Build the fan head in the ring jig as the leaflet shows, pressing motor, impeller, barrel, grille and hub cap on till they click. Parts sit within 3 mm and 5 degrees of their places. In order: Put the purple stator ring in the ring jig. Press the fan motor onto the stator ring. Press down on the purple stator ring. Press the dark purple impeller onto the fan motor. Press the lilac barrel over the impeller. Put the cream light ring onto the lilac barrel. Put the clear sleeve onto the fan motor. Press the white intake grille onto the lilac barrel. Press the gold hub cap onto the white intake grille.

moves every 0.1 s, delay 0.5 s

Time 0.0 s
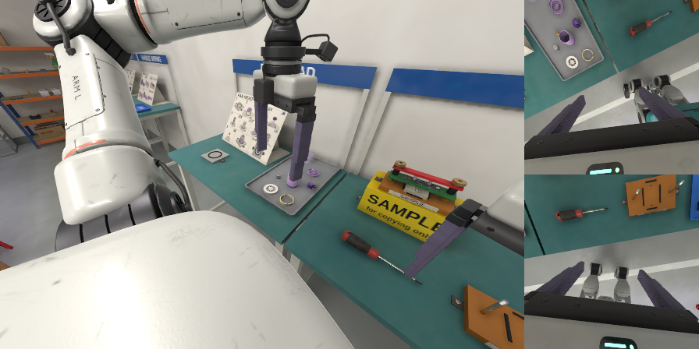C536 R564570267500600500548500412128e593515198 L507553335500600500548500412128e433497335 E561536

hold
B500500502
B500500506
B500500513
B500500520
B500500526
L499500500 B500500531
B500500537
B500500543
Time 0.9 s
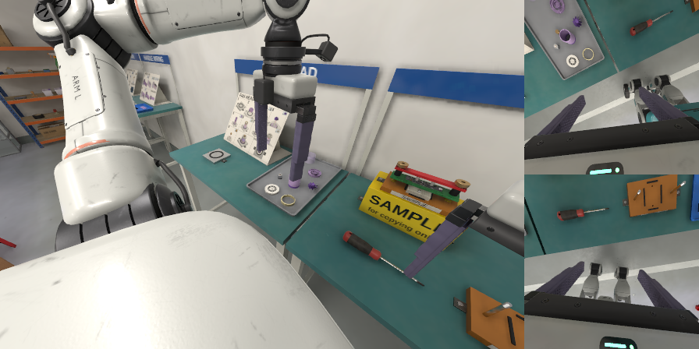C536 R564570267500600500548500412128e592515198 L507553335500600500548500412128e434497335 E561536

R499500501 B500500549
B500500554
B500500558
B500500562
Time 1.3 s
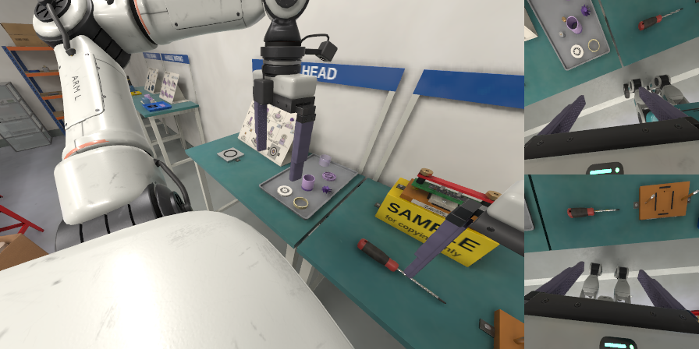C536 R564570267500600500548500412128e592515197 L507553335500600500548500412128e435497336 E561536

L499500500 B500500567
B500500571
B500500573
B500500576
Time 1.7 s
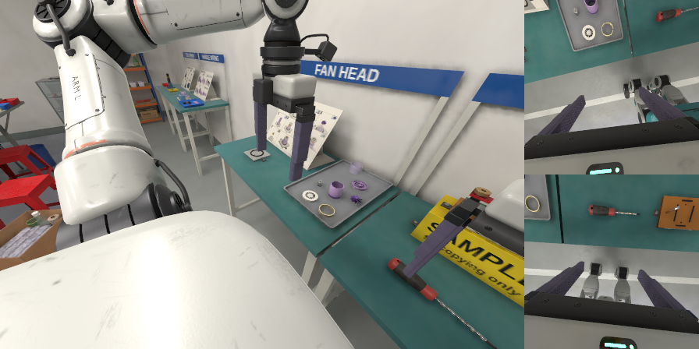C536 R564570267500600500548500412128e592515196 L507553335500600500548500412128e436498336 E561536

B500500578
B500500580
B500500581
B500500582
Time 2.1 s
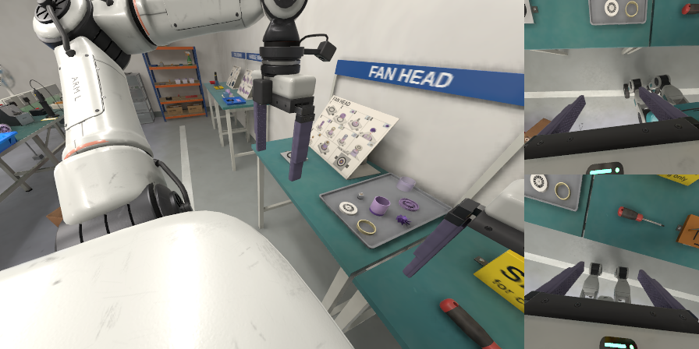C536 R564570267500600500548500412128e592515196 L507553335500600500548500412128e436498336 E561536

B500500582
B500500582
B500500582
B500500580
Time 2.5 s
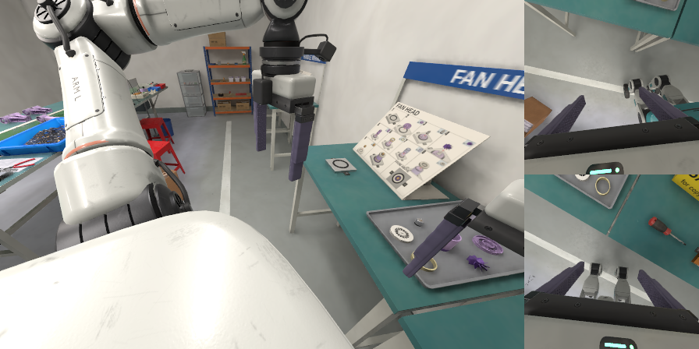C536 R564570267500600500548500412128e592515195 L507553335500600500548500412128e436498336 E561536

B500500578
B500500576
B500500574
B500500570
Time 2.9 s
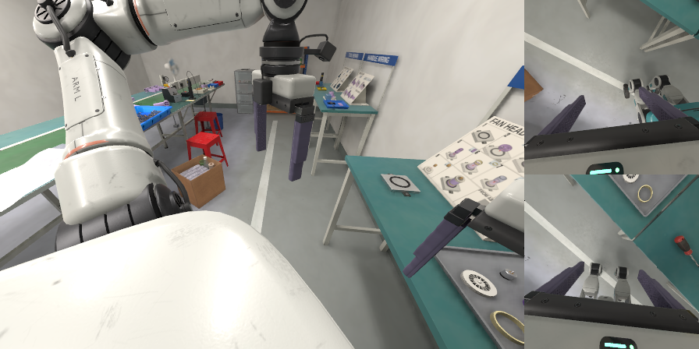C536 R564570267500600500548500412128e592515195 L507553335500600500548500412128e436498336 E561536

B500500566
B500500563
B500500559
B500500554
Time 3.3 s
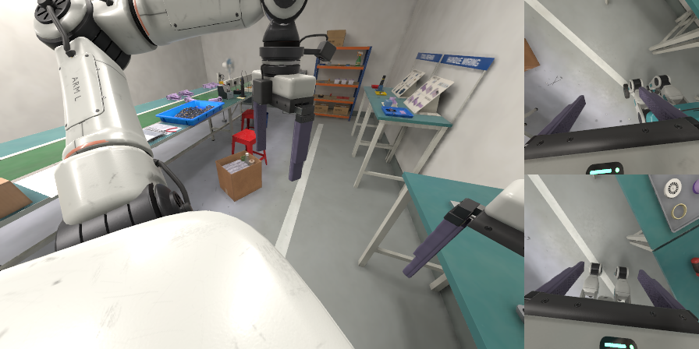C536 R564570267500600500548500412128e592515196 L507553335500600500548500412128e436498336 E561536

B500500548
L501500500 B500500543
B500500538
B500500532
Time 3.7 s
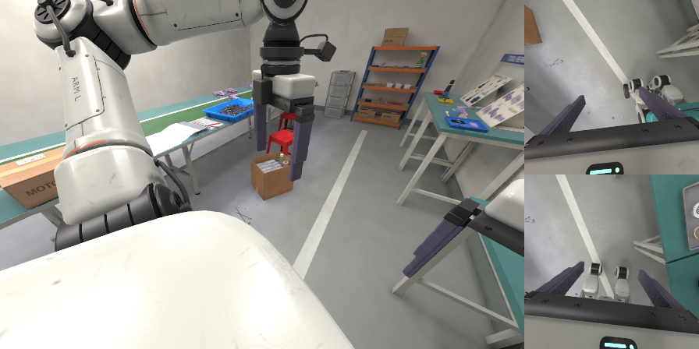C536 R564570267500600500548500412128e592515196 L507553335500600500548500412128e435498336 E561536

B500500526
R501500499 B500500519
B500500513
L501500500 B500500507
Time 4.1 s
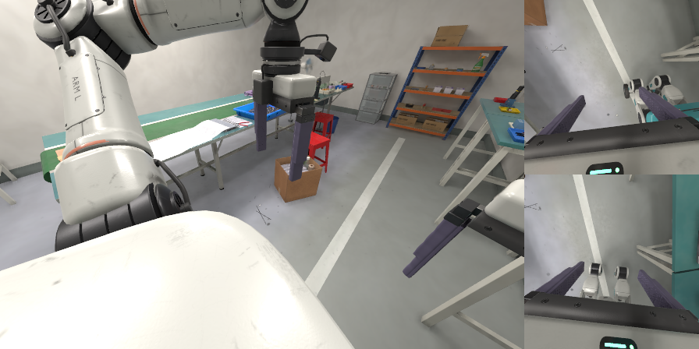C536 R564570267500600500548500412128e592515197 L507553335500600500548500412128e435498336 E561536

hold
hold
E498500
E485502
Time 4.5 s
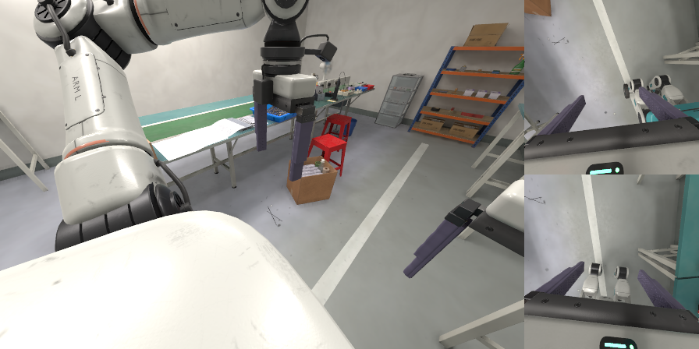C536 R564570267500600500548500412128e592515198 L507553335500600500548500412128e434498335 E561536

E459505
E427509
E396513
E372516
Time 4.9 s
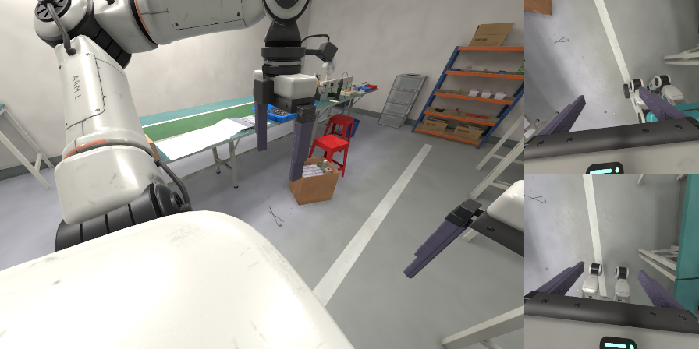C536 R564570267500600500548500412128e593515199 L507553335500600500548500412128e433497335 E561536

E358518
E354519
E361518
E379515
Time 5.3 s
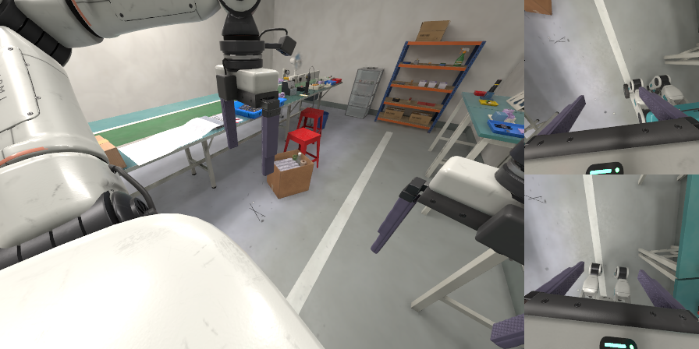C537 R555569280500600500565500424128e597514218 L486553334500600500565500424128e413497319 E549538

E406511
E441507
hold
hold
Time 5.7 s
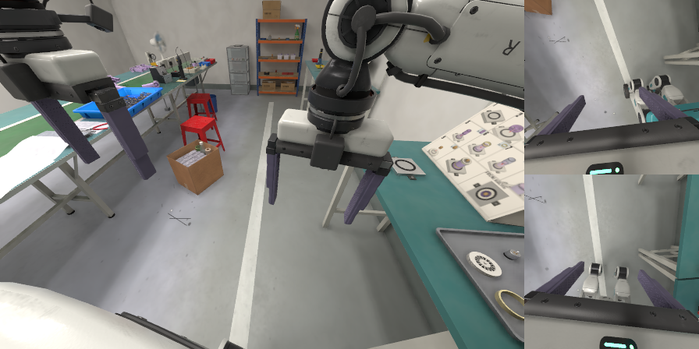C542 R515567303500600500597500476128e585512278 L427551308500600500597500476128e376495253 E514542

hold
hold
hold
hold
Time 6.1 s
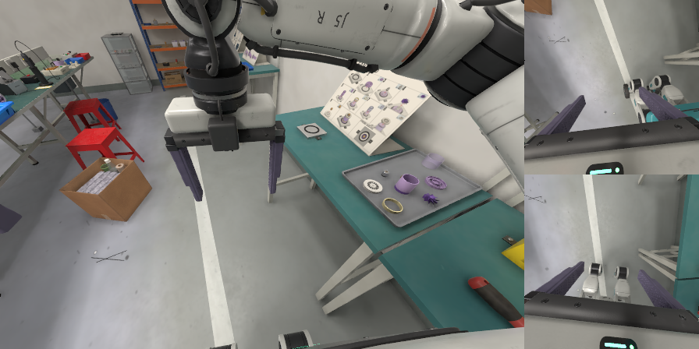C545 R486566304500600500599500515128e560511307 L402550274500600500599500515128e377494205 E491545

hold
B503500500
B509500500
B517500500
B525500500
B533500500
B540500500
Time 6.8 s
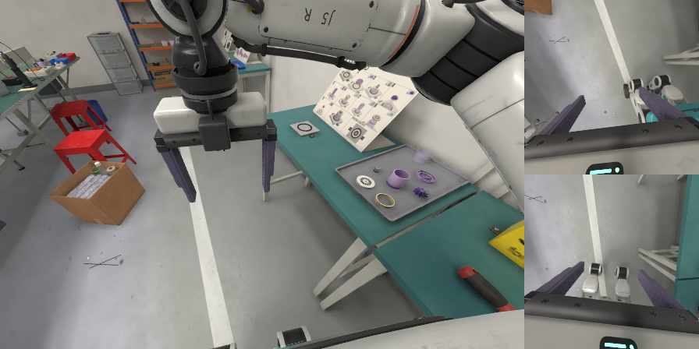C545 R484566304500600500599500517128e558511309 L401550272500600500599500517128e377494202 E490545

B547500500
B552500500
B557500500
B561500499
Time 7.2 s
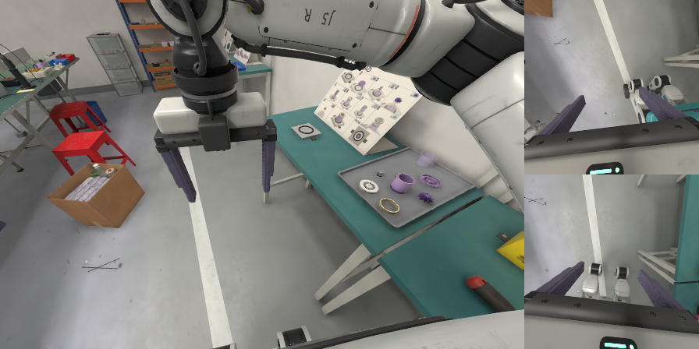C545 R484566304500600500599500517128e558511309 L401550272500600500599500517128e377494202 E490545

B564500499
B567500500
B568500500
B568500500
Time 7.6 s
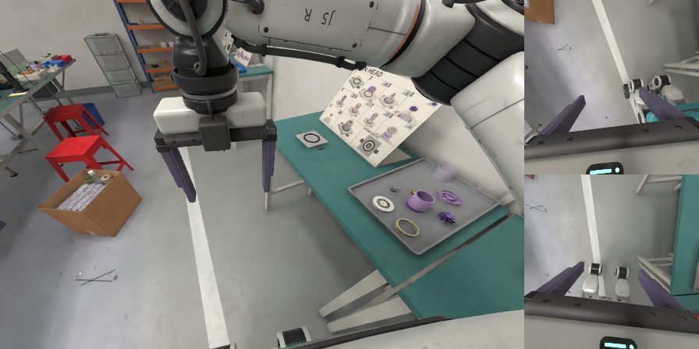C545 R484566304500600500599500517128e558511309 L401550272500600500599500517128e377494202 E490545

B568500500
B567500499
B564500499
B560500500
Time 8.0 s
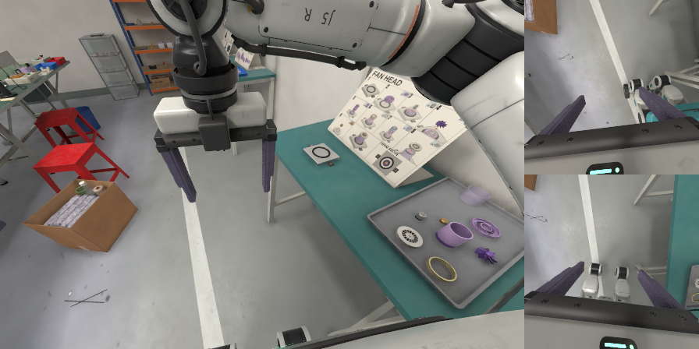C545 R484566304500600500599500517128e558511309 L401550272500600500599500517128e377494202 E490545

B556500500
B551500500
B546500500
B539500500
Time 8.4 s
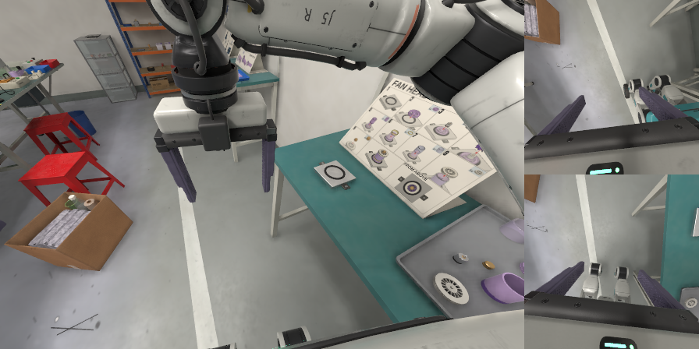C545 R484566304500600500599500517128e558511309 L401550272500600500599500517128e377494202 E490545

B532500499
B525500499
B517500500
B508500500
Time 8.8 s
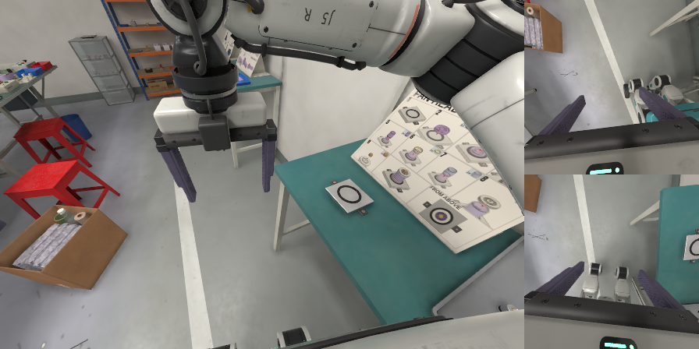C545 R484566304500600500599500517128e558511308 L401550272500600500599500517128e377494202 E490545

B502500498
B500500490
B500500479
B500500467
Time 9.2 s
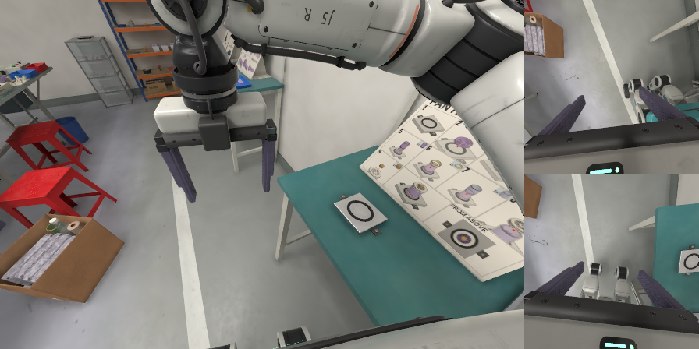C545 R484566304500600500599500517128e558511308 L401550272500600500599500517128e377494202 E490545

L501500501 B500500457
R501500500 B500500449
B501500441
B501500434
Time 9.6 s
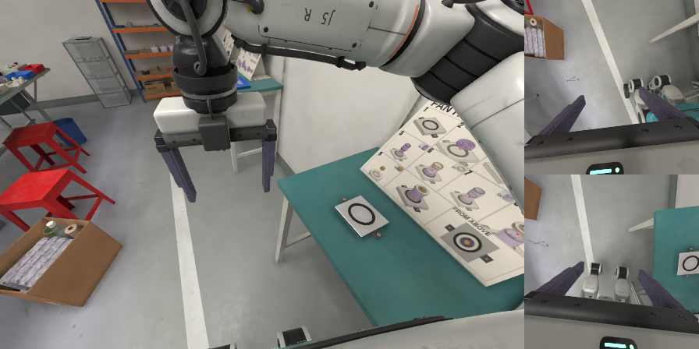C545 R484566304500600500599500517128e558511309 L401550272500600500599500517128e377494202 E490545

R501500500 L500500501 B500500429
B500500426
B500500424
B500500424
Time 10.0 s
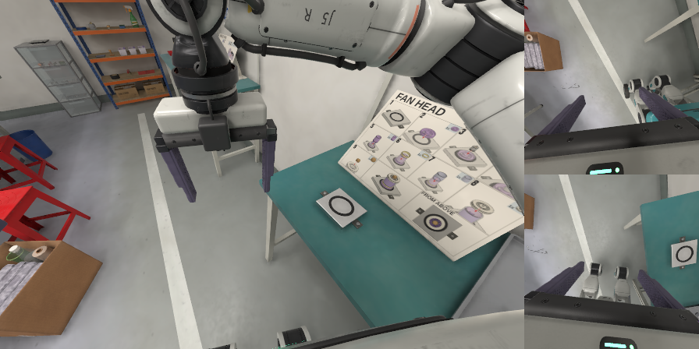C545 R484566304500600500599500517128e558511309 L401550272500600500599500517128e377494202 E490545

B500500426
R500500500 B500500429
B500500433
B500500440
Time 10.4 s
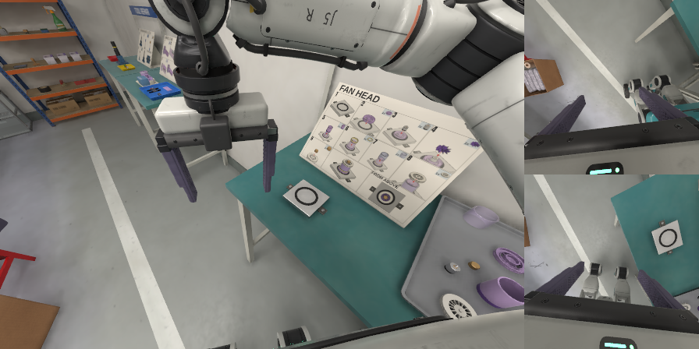C545 R484566304500600500599500517128e558511309 L401550273500600500599500517128e377494203 E490545

B500500448
B500500457
B500500466
R499500500 L500500499 B500500477
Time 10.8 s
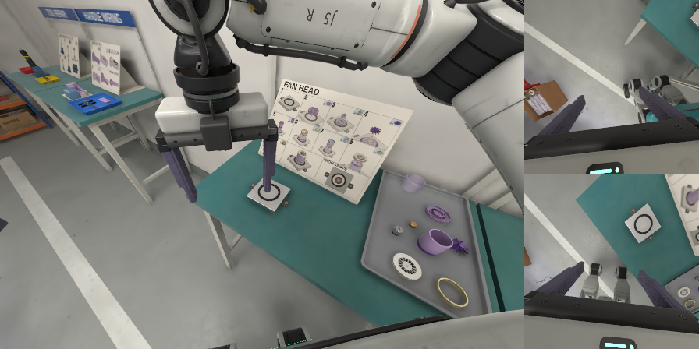C545 R484566304500600500599500517128e558511309 L401550273500600500599500517128e377494203 E490545

B500500488
R499500499 L499500499
hold
hold
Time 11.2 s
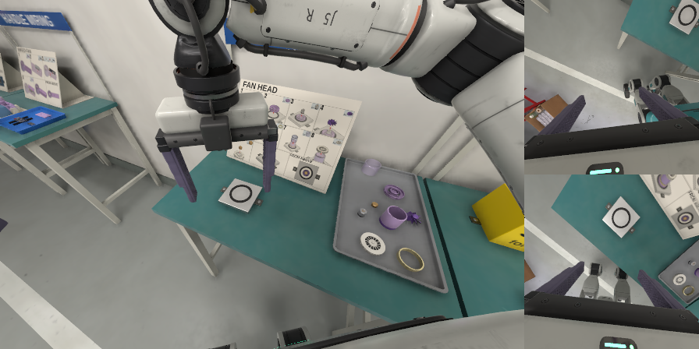C545 R484566304500600500599500517128e558512309 L401550273500600500599500517128e377494202 E490545

L500500500
hold
hold
R510503504500501500496
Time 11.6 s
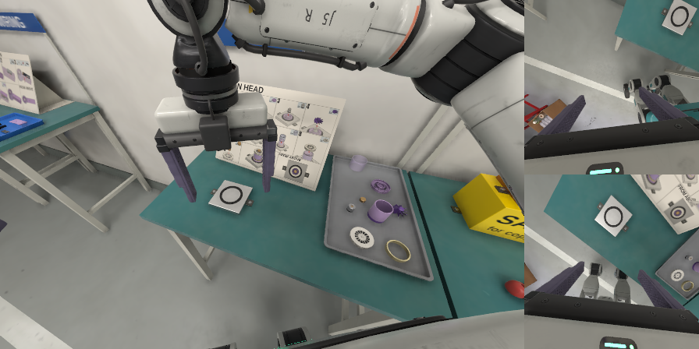C545 R484566304500600500599500517128e558511309 L401550272500600500599500517128e377494202 E490545

R522506508500503500488
R533510513500505500500
R541513516500506500480
R545514517500507500500
R546513518500507500491
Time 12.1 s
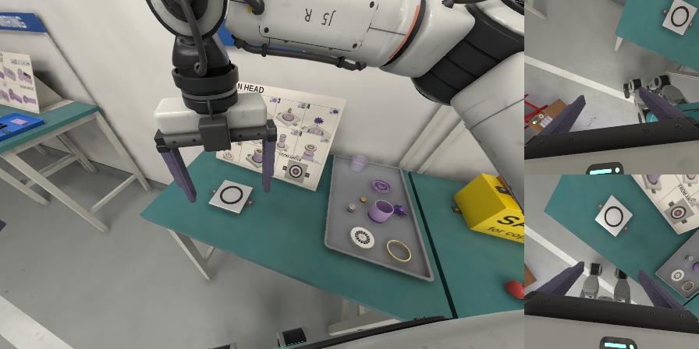C545 R484567304500600500599500517128e558511309 L401550272500600500599500517128e377494202 E490545

R546513518500507499500
R546514518500507499492e540509486
R546515517500507499500
R546514518500507499492
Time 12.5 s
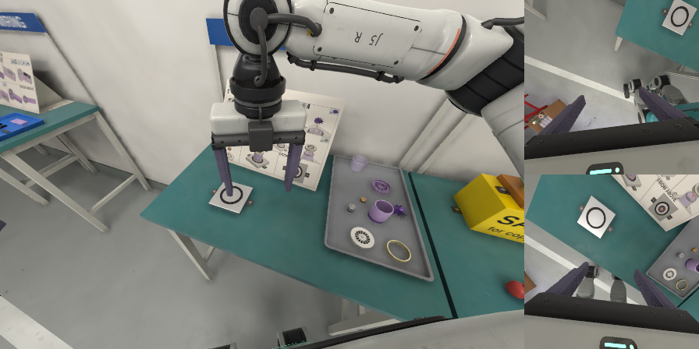C545 R500571310499600500600501509108e572515309 L401550272500600500599500517128e377494202 E490545

R546514518499507499500
R545514518500507500492
R545515517500507500500
R545515517500507499500
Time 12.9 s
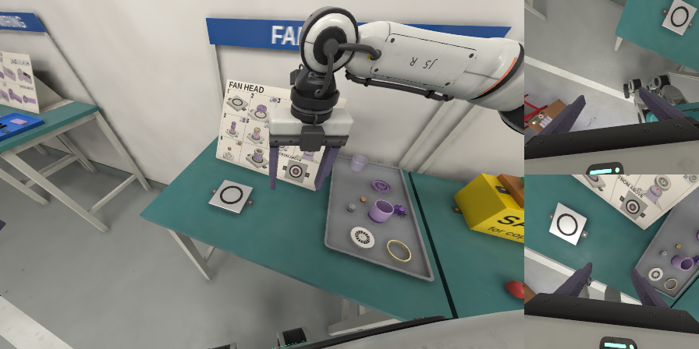C545 R521577318499600500600501498091e592521304 L401550272500600500599500517128e377494202 E490545

R545515518501507499500e521505480
R545515518501507499500
R546515518500507500500
R545516518500507500500
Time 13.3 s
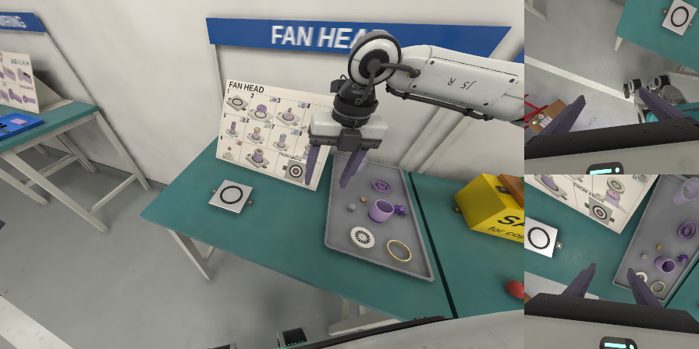C545 R541584326499600500599501487075e607527295 L401550272500600500599500517128e377494202 E490545

R545517518500507499500
R545517517501507499500
R545517517501507499500
R544518517500507499500
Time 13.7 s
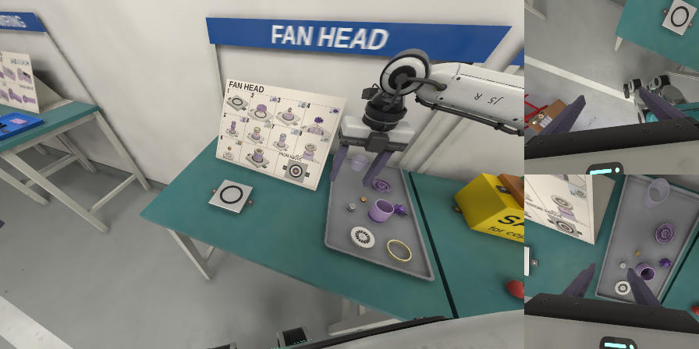C545 R562591334500600500597500476075e618530286 L401550272500600500599500517128e377494202 E490545

R543520517500507500500
R540521516501506500500
R530519512501505499500e501502500
R519516507501504499500e500501501
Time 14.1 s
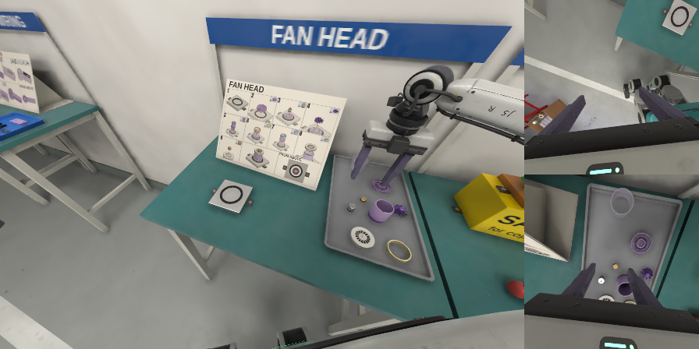C545 R582598342500600500594500466075e623534280 L401550272500600500599500517128e377494202 E490545

R508509504e500500501
R502504501
hold
hold
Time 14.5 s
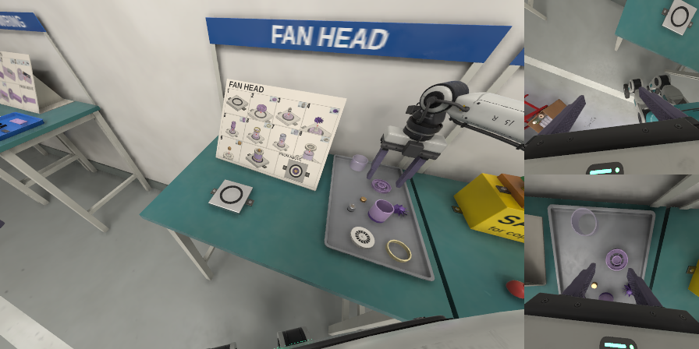C545 R601607349499600499590500457075e624537278 L401550272500600500599500517128e377494202 E490545

hold
R499504501
R498509502
R499511502
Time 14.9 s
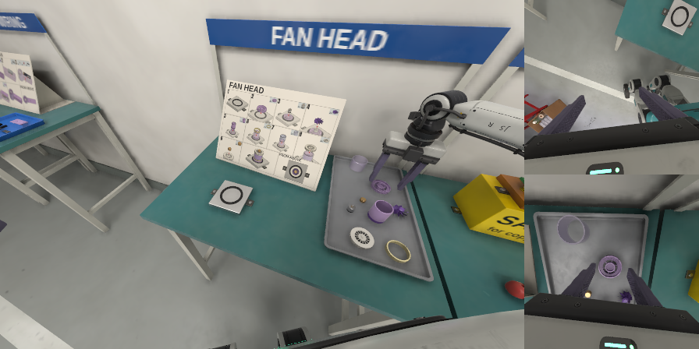C545 R604611350500600500589500455075e624537278 L401550272500600500599500517128e377494202 E490545

R500510501
R500507500
hold
hold
